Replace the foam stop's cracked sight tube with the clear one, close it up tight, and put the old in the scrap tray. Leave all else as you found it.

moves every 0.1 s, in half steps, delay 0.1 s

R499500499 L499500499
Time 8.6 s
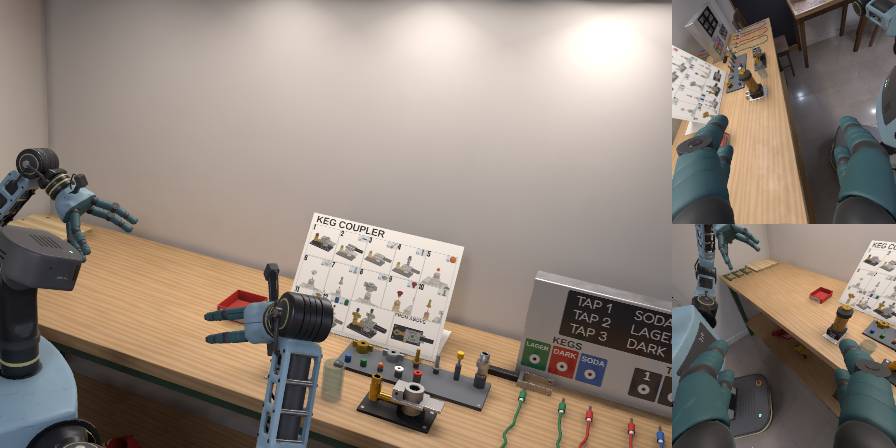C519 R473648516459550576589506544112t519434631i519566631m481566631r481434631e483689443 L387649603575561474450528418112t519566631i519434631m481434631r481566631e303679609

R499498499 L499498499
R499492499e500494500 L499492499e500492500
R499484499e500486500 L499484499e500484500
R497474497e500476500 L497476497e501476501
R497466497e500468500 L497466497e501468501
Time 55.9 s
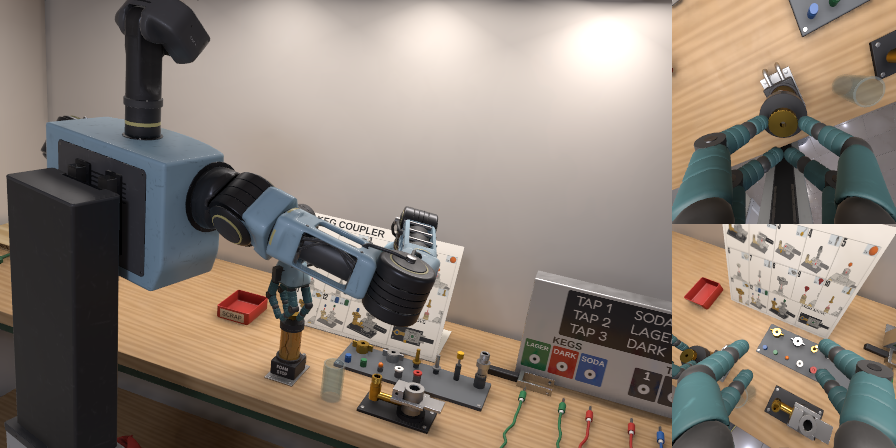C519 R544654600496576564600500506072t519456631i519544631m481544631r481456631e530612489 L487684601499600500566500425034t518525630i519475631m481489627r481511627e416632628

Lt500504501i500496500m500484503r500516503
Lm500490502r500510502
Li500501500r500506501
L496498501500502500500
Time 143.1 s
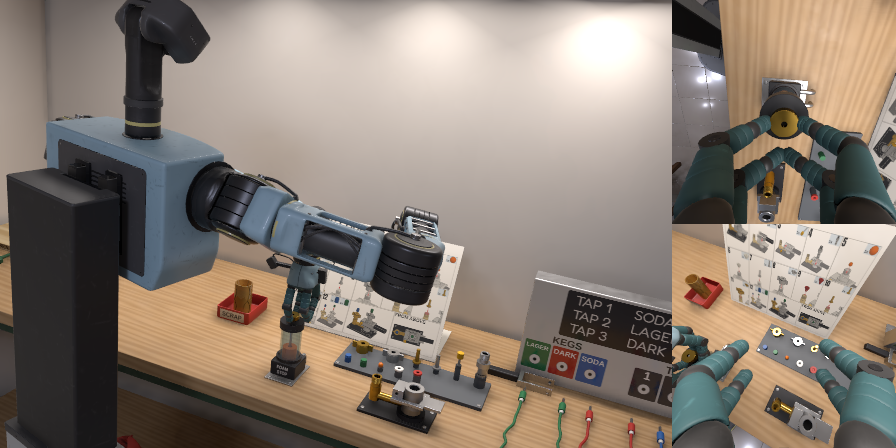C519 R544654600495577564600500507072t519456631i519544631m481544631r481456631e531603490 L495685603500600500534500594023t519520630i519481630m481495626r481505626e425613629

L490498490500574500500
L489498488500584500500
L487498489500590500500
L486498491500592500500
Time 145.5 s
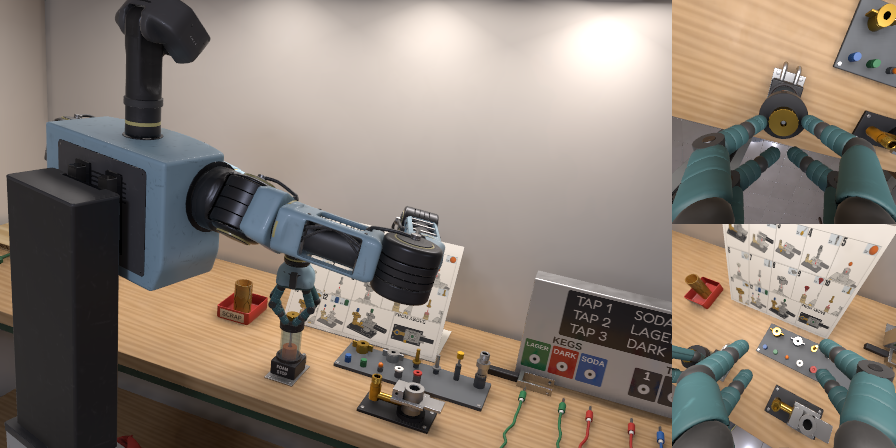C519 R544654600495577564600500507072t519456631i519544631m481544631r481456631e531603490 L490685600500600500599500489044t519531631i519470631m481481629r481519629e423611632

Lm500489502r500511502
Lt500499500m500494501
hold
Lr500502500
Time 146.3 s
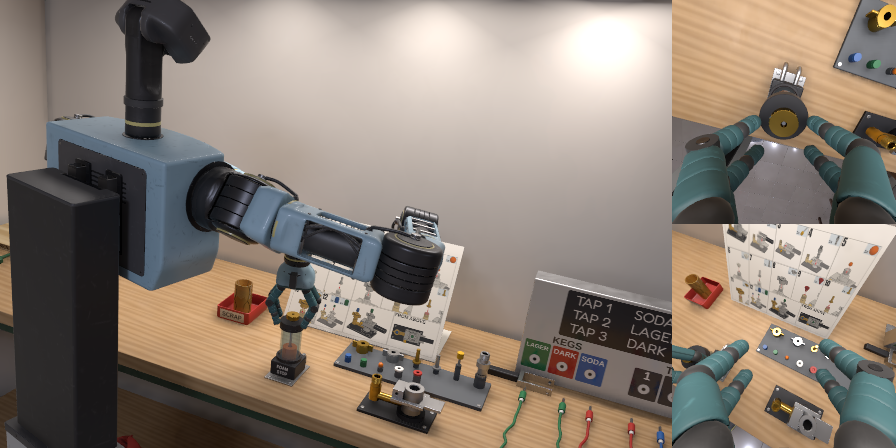C519 R544654600495577564600500507072t519456631i519544631m481544631r481456631e531603490 L490685600500600500599500489047t519531631i519468631m481470631r481531631e423611632

hold
hold
L497500500
hold
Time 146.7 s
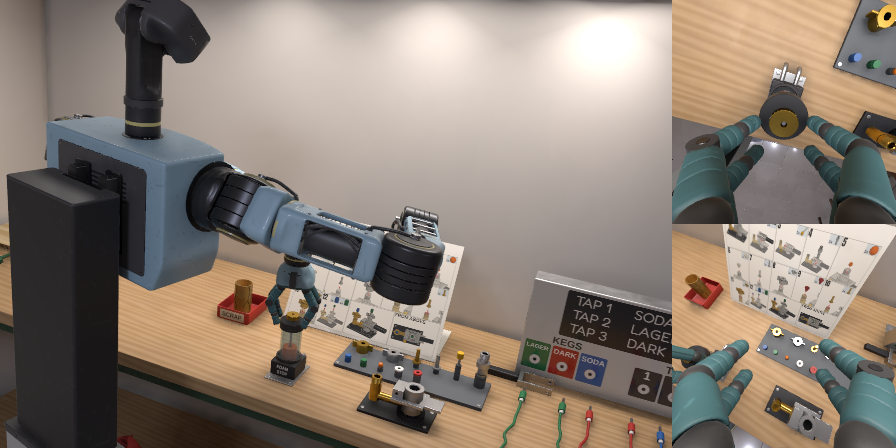C519 R544654600495577564600500507072t519456631i519544631m481544631r481456631e531603490 L490685600500600500599500489047t519531631i519468631m481469631r481531631e423611632

hold
hold
L496472498500504500500
L493442498499508498500t500506500i500494500m500494500r500506500
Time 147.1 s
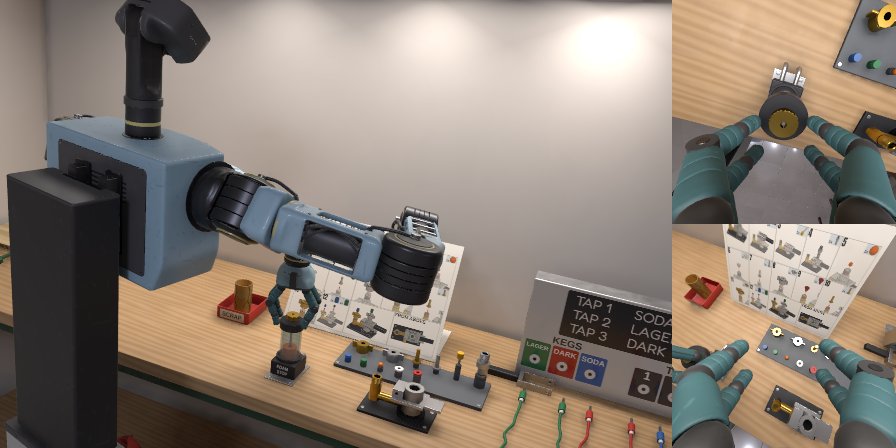C519 R544654600495577564600500507072t519456631i519544631m481544631r481456631e531603490 L490684600500600500599500488047t519531631i519468631m481469631r481531631e423611632

L483410497500512490500t500507500m500493500r500507500e479454533
L470394497503514480500i500494500e461442548
L455398496507514470500e441444561
L444412494509514461500e431452561
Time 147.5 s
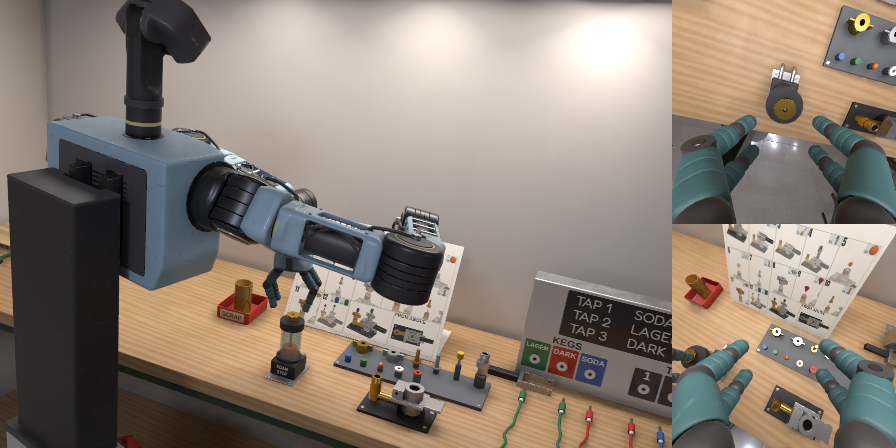C519 R544654600495577564600500507072t519456631i519544631m481544631r481456631e531603490 L488672600506600501598494483058t519538631i519463631m481463631r481537631e421606636

L437426492510514456500e421458561
Re501500502 L438438491508512457500
L446450490507510462500
L457460492506508471500
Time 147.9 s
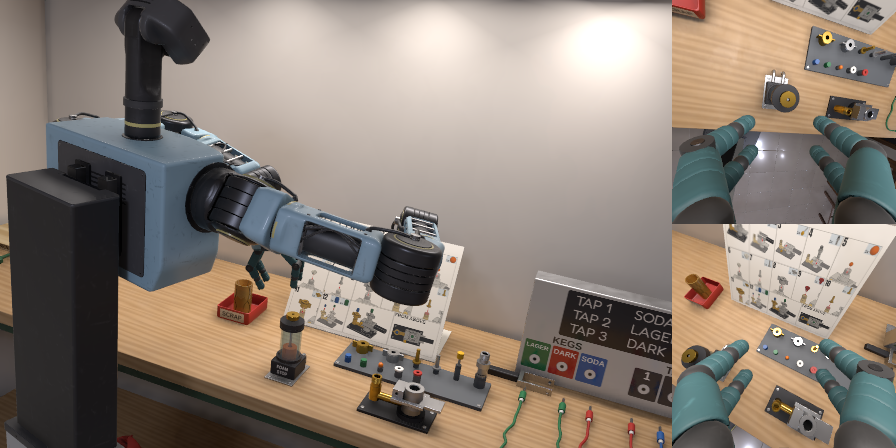C519 R544654600495577564600500507072t519456631i519544631m481544631r481456631e531604490 L480661599528596505593474476060t519538631i519462631m481463631r481537631e409598645

L471474494503504480500
hold
hold
hold
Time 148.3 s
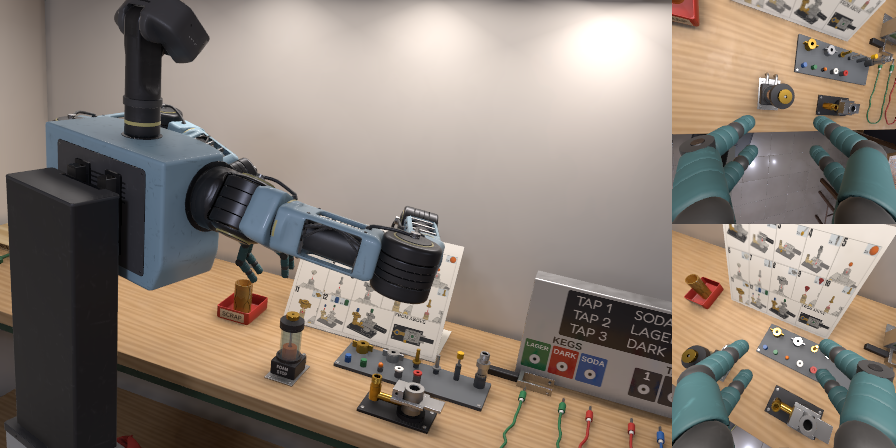C519 R544654600495577564600500507072t519456631i519544631m481544631r481456631e531603490 L477657598539592506589464473060t519538631i519462631m481463631r481537631e402596649

hold
hold
hold
hold
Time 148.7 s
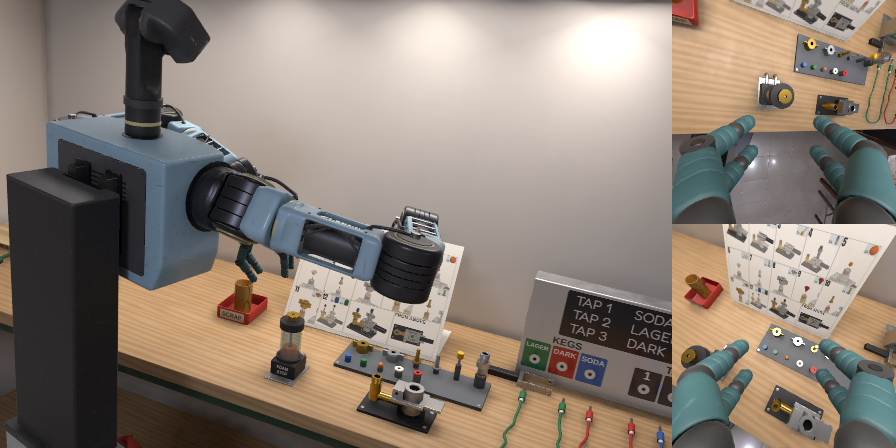C519 R544654600495577564600500507072t519456631i519544631m481544631r481456631e531603490 L477657598539592506589464473060t519538631i519462631m481463631r481537631e402596649

hold
hold
hold
hold
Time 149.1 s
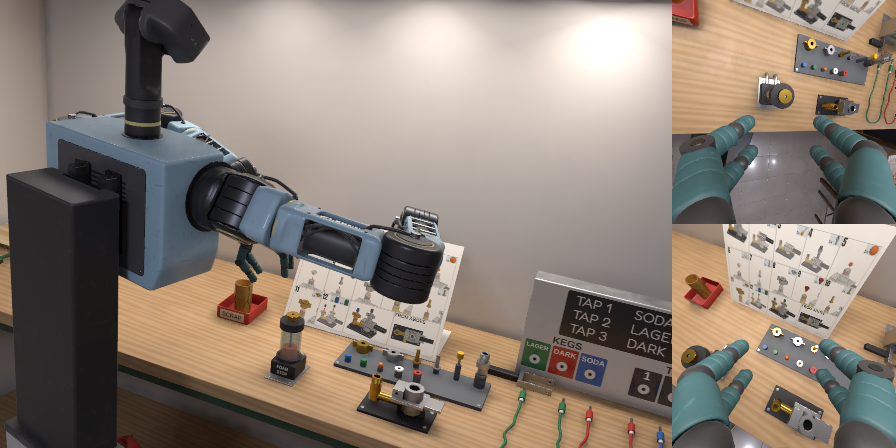C519 R544654600495577564600500507072t519456631i519544631m481544631r481456631e531603490 L476657598538592506589464473060t519538631i519462631m481463631r481537631e402596649

hold
hold
hold
hold
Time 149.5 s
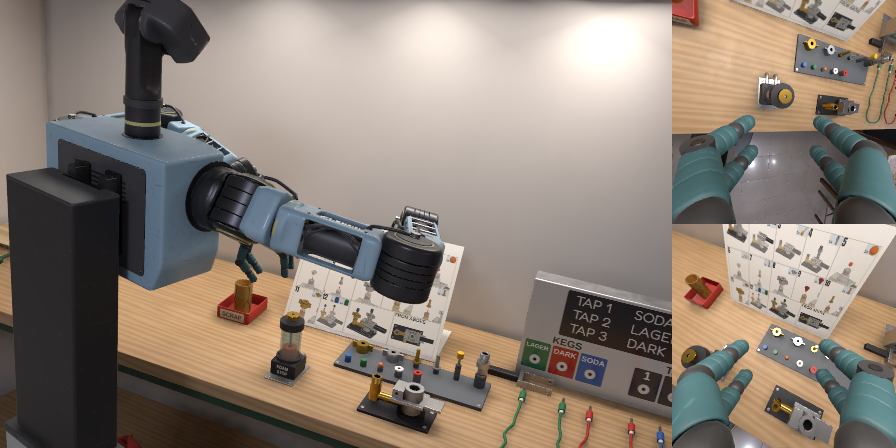C519 R544654600495577564600500507072t519456631i519544631m481544631r481456631e531603490 L476657598538592506589464473060t519538631i519462631m481463631r481537631e402596649

hold
hold
hold
hold
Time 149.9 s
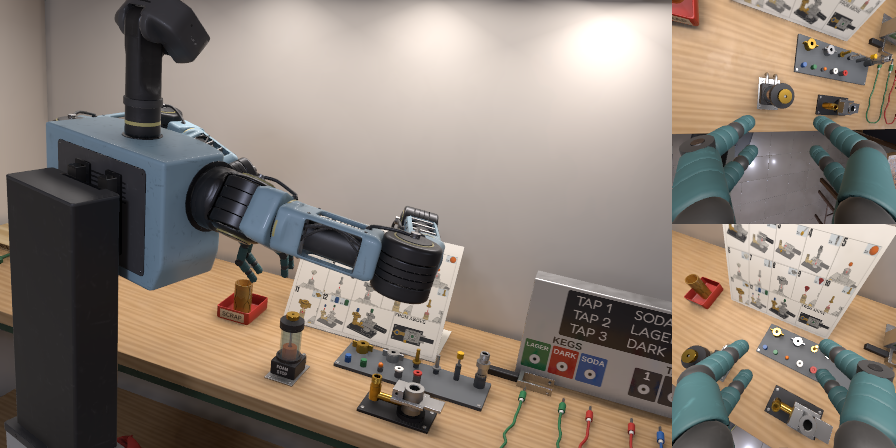C519 R544654600495577564600500507072t519456631i519544631m481544631r481456631e531603490 L476657598538592506589464473060t519538631i519462631m481463631r481537631e402596649

done
